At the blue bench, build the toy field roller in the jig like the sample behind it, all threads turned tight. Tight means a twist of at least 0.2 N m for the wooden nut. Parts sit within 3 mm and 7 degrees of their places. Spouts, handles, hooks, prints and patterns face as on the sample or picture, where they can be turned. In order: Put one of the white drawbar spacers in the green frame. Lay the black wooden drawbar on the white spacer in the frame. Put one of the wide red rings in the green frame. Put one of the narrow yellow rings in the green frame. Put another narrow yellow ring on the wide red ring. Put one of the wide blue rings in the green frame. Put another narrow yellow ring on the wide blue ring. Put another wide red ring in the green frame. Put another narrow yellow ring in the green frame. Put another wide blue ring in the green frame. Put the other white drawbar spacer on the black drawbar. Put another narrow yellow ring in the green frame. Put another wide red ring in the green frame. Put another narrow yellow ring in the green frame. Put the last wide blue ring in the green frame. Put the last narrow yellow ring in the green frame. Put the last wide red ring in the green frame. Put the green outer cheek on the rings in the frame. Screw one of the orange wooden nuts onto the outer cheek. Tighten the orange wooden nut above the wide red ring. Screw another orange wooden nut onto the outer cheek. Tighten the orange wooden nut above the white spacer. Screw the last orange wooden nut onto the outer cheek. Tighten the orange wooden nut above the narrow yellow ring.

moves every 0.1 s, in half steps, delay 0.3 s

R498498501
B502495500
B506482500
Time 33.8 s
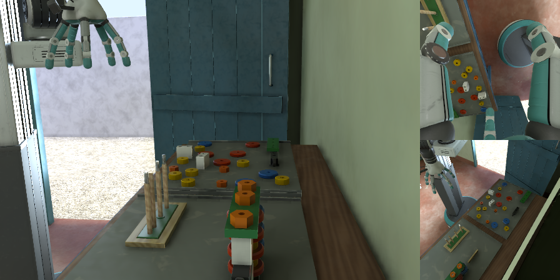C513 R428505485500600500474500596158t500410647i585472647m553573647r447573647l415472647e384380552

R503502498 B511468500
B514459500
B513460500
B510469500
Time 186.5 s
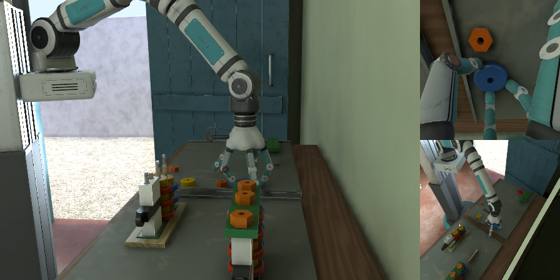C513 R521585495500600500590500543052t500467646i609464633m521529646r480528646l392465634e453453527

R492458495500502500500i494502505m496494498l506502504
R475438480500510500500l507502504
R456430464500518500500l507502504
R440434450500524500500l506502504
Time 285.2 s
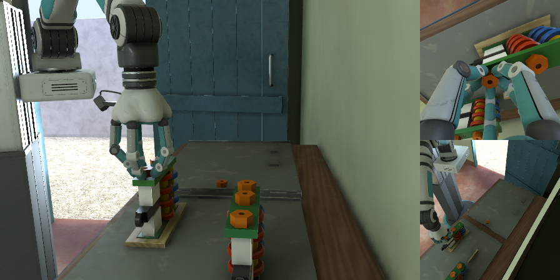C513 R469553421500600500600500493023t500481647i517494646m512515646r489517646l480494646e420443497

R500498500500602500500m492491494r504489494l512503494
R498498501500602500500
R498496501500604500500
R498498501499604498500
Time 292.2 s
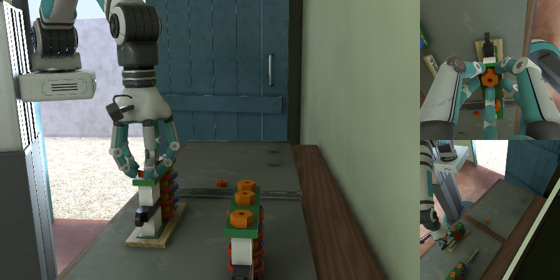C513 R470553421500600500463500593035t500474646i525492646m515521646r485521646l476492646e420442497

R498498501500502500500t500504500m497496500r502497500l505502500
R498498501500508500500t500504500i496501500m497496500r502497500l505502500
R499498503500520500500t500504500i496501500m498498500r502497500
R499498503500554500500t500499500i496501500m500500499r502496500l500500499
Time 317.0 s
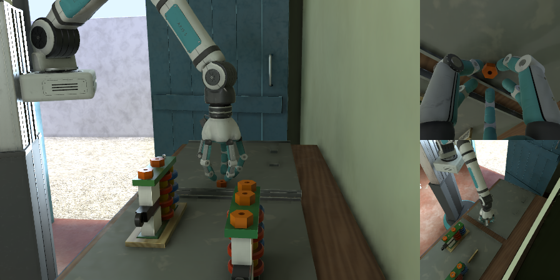C513 R505579495500600500589500455045t500470647i530490647m518525647r482525647l471491647e445440526

R498508501t500503500i496502499m497496499r502497499l504501499
R496512498t500507497i490503496m494492496r506492496l509503496
R496512498t500500501i499500500m499500500r501500500l500500501
R498512497t500497501i504499502m503504502r497504502l496499502
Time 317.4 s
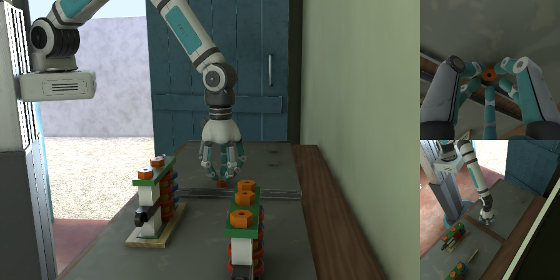C513 R505581496500600500589500455033t500475646i524492645m514519645r486519645l477493645e446441526

R500508500t500495502
R499504503i504499502m503504502
R498502504r499501501l498499501
R498502504
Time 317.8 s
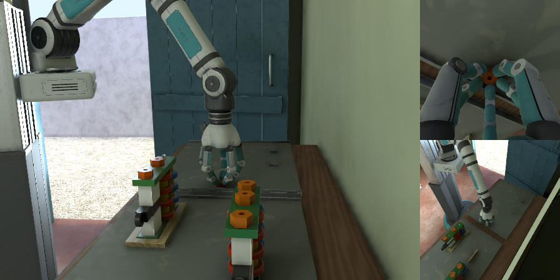C513 R505584495500600500589500455028t500476646i521493645m512517645r487518645l479493645e447443526

hold
hold
hold
R498498501500498500500t500503500i496501500m498497500r502497500l503501500
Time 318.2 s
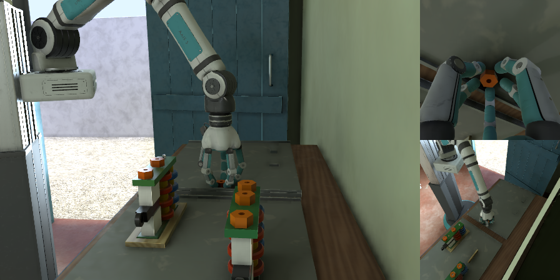C513 R505585496500600500589500455036t500474646i525492647m515521647r485521647l476492646e447444526

Rt500506500i495501500m497496500r503496500l505502500
Rt500504500i495501500m497496500r503496500
Rt500504501i495502500m497496500r503496500l505502500
Rt500504501i495502500m497496500r503495500l505502500
R497494502t500503500i499501499m499499499r501499499l501500499
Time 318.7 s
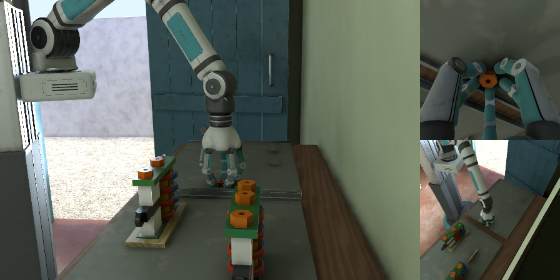C513 R505585496500600500589500455031t500477646i522493647m514519647r486519647l477493647e447444526

R497478502t500503498i494502497m496495497r504495497l506502497
R496460498500496500500t500506496i489503494m493491494r507491494l510503494
R491450489500484500500t500508495i487504493m492488493r508489493l513504493
R485452484500470500500
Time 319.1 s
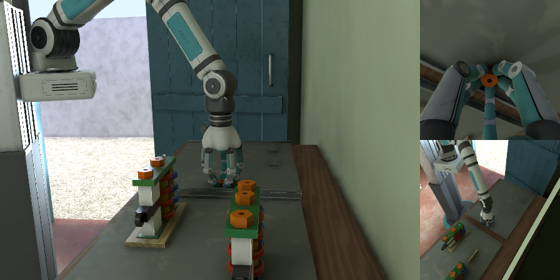C513 R505585496500600500590500455026t500480648i519494648m512517648r487517648l480494648e447444526

R483462480500464500500l511504494
R483474480500464500500
R482480478500464500500
R482480478500462500500
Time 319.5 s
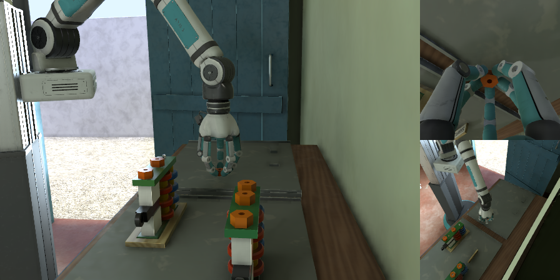C513 R504575494500600500594500467023t500481646i518494647m511516647r488516646l482494646e443437526

R483482480498462501500
R483482480498464501500
R483480480500464500500
R482480478500464500500
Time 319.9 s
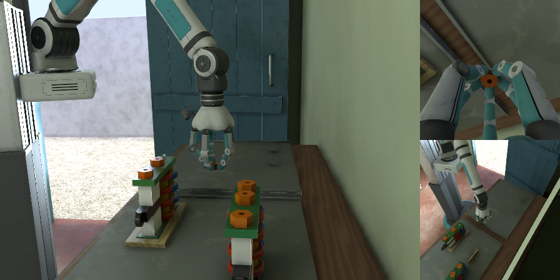C513 R500570489500600501600500495023t500481646i518494647m511516647r488516646l482494646e439434525

R482480478500464500500
R482480478500462500500
R483480480500462500500
R481482481500464500500
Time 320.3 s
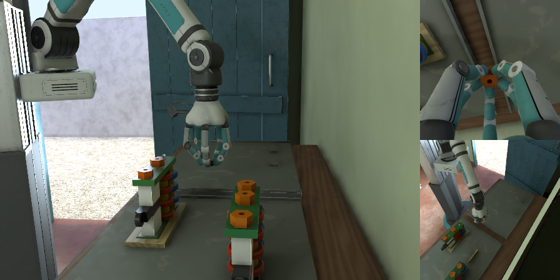C513 R497567484500600500597500523023t500481646i518494647m511516647r488516646l482494646e436432523

R480482480500464500500
R482480478500462500500
R483480480500462500500
R483480480500464500500
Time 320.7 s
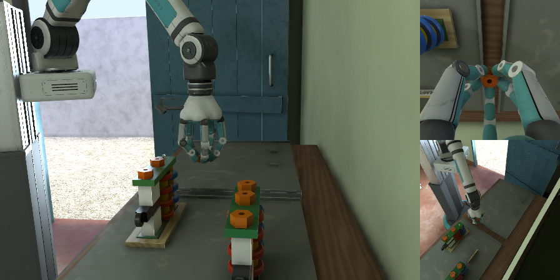C513 R493562478500600500585500553023t500481646i518494647m511516647r488516646l482494646e433429522

R481480481500464500500
R482480478500464500500
R482480478500464500500
R483480480497462499500
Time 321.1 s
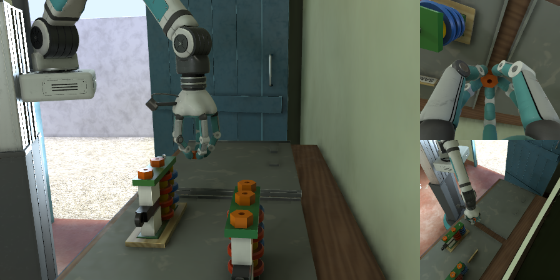C513 R490559474500600500569500573023t500481646i518494647m511516647r488516646l482494646e430428521

R481480481497462499500i488505493m494489493r508491494
R480480480500464500500
R482480478500464500500
R483482480500464500500
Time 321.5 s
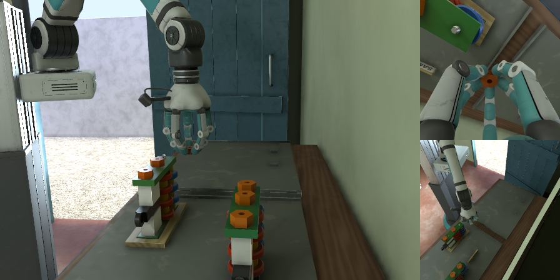C513 R486554469500600500542500591023t500481646i518494647m511516647r488516646l482494646e426425520

R483482480500462500500
R483480480500462500500
R483480480500464500500
R483480480500464500500
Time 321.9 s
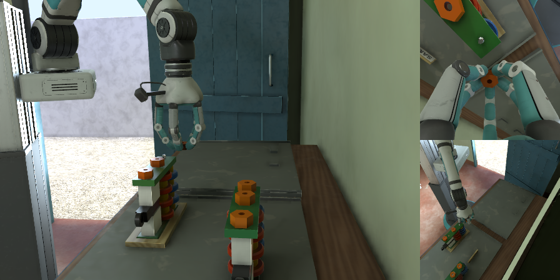C513 R482551464500600500515500599023t500481646i518494646m512516646r488516646l482494646e424424518

R482480478500462500500
R482480478500462500500
R481482481500464500500
R482484483498464501500
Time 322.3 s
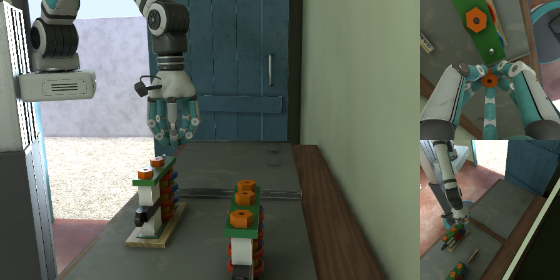C513 R479547460500600500489500599023t500481646i518494646m512516646r488516646l482494646e422423518

R484490482498468501500
R487498487500474500500
R491502494500486500500
R497500499500496500500
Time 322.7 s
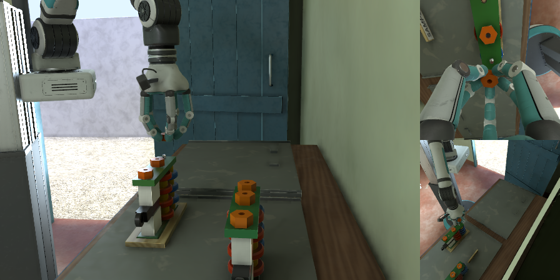C513 R475543454500600500458500591023t500481646i518494646m512516646r488516646l482494646e419422516

hold
R498496501
R498498501
R498510501
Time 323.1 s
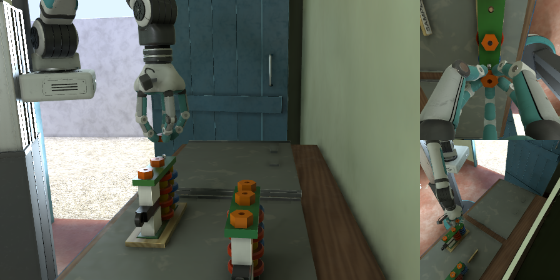C513 R474544453500600500450500587023t500481646i518494646m512516646r488516646l482494646e419423515

R498524501i489506494l510504495
R498528501
R498526501
R499520503
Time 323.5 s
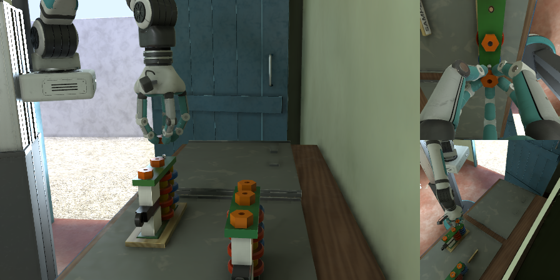C513 R474546453499600500450500587023t500481646i518494646m512516646r488516646l482494646e419423515

R499512503
R498508501
R497508502
R498504501500506500500
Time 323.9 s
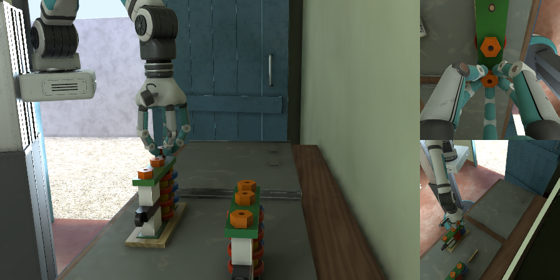C513 R474551452499600500450500587023t500481646i518494646m512516646r488516646l481494646e421426513

R498500501500520500500
R498498501499554498500
R497498502499586498500
R498498504500600500500
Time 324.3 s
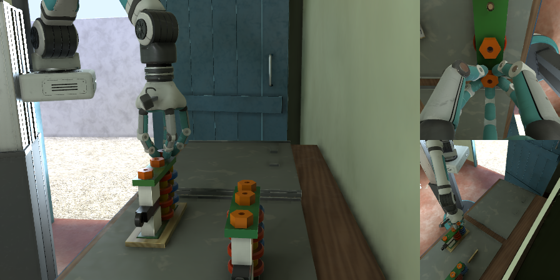C513 R474553452499600500454500589023t500481646i518494646m512516646r489516646l481494646e421427513

R499498503500602500500
R499498503500604500500
R498498504500604500500
R499498503500602500500
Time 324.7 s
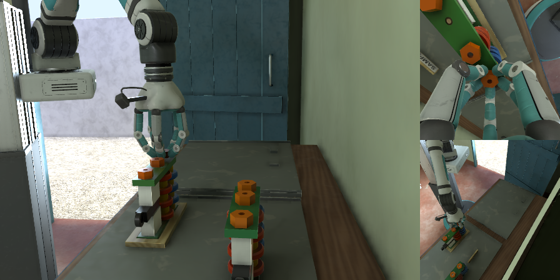C513 R474553453500600500517500599023t500481646i518494646m512516646r489516646l481494646e421426513

R499498503500602500500
R499498503500604500500
R499498503500604500500
R499498503500602500500
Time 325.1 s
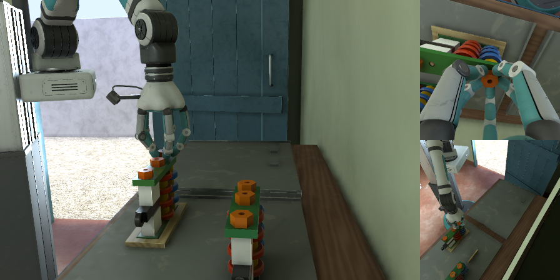C513 R474553453500600500582500558023t500481646i519494646m512516646r489516646l482494646e421426513

R499498503500602500500
R499498503500602500500
R501498502500604500500
R500498500499604498500
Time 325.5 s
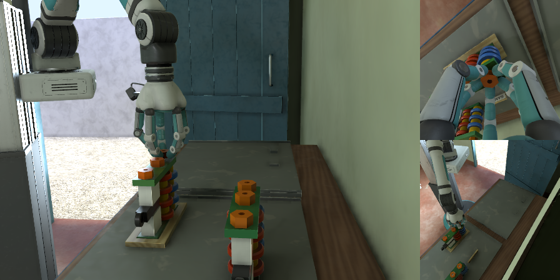C513 R474553453500600500596500473023t500481646i518494646m512516646r489516646l481494646e421426513

R498498501499602498500
R498498501500602500500t500508496m492490494r507490494l510502495
R500498500500604500500
R500498500500604500500
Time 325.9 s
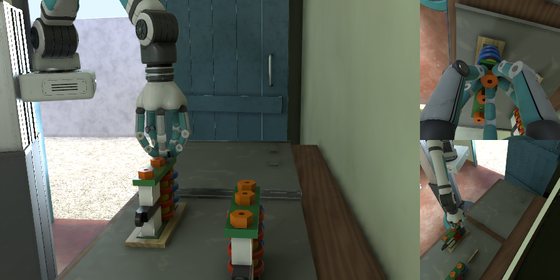C513 R474553453500600500556500417023t500481646i518494646m512516646r489516646l481494646e421426513

R498498501500602500500
R498498501500602500500
R497498499500604500500
R497498499500604500500
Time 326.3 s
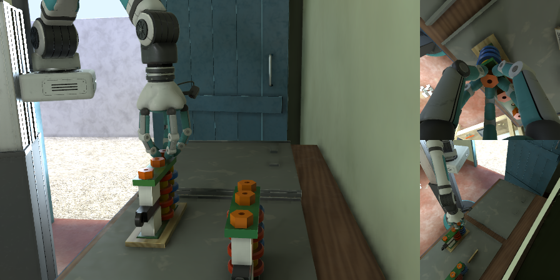C513 R474553453500600500472500404023t500481646i518494646m511516646r488516646l482494646e422427513

R498498501499602498500
R498498501499602498500
R497498502500602500500
R497498502500604500500
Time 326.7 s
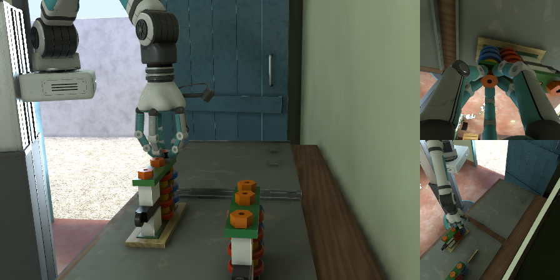C513 R474553452500600500417500445023t500481646i518494646m511516646r488516646l482494646e422427512

R498498501500604500500
R498498501500602500500i488506493m494489494l510504495
R497498502500574500500
R497498502500534500500
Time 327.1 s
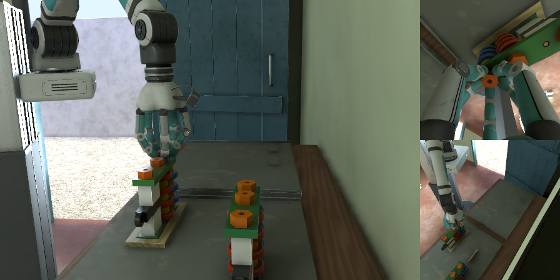C513 R474553452500600500402500520023t500481646i518494646m511516646r488516646l482494646e421427512

R498498501
hold
Rt500507496i489505494r508491494l509503495
Rt500504498i495503497m497495497r504496497l505501498
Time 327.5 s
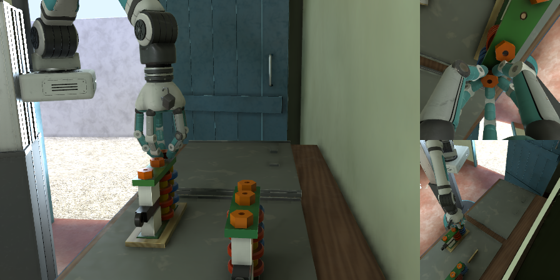C513 R474553452500600500420500560023t500481646i518494646m512516646r488516646l481494646e421427512

Rt500499500i500501500m500500501r500499500l500500501
R498498501500498500500i501500500m500501500r499500500l499500500
Rt500499500r500501500
R498498501500496500500t500499500i501500500m501500499r500501500l499500499
R499496503500488500500t500498500i501499500m501501500r500501500l499500500
R498494504500460500500t500496500i504499500m503503500r498503500l496499500
R498492504499424498500t500497500i503499500l497499500
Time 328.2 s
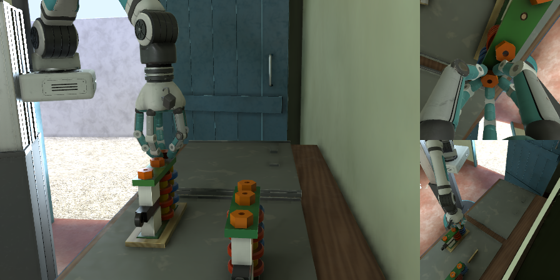C513 R474553452500600500420500559027t500479646i520494647m512518647r487517647l480494647e421427512

R499494503499404498500m501501500
R499496503500400500500t500499500i502499500
R498498501500398500500l499499500
R498498501500396500500t500499500
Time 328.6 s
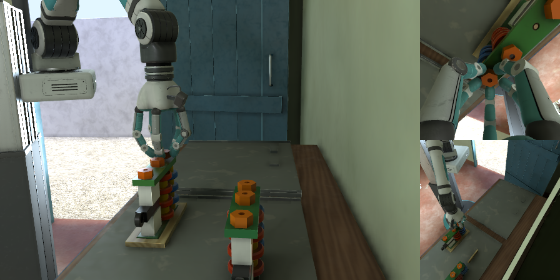C513 R474552453500600500405500531033t500476646i523493647m514520647r486520647l477493646e421426513

R497498502500396500500
R498498504500398500500m500501500
R498498501500398500500
R498498501500398500500
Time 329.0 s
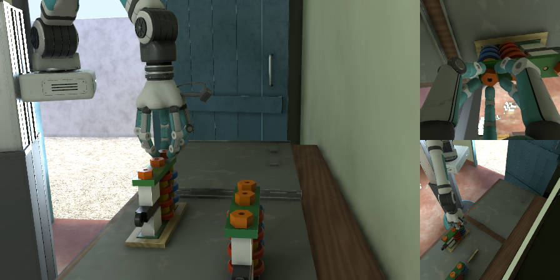C513 R474552453500600500411500455034t500475646i524492647m515520647r485521647l476492646e421426513

R498498501500398500500
R498498501500398500500
R498498501500396500500
R498498504500396500500
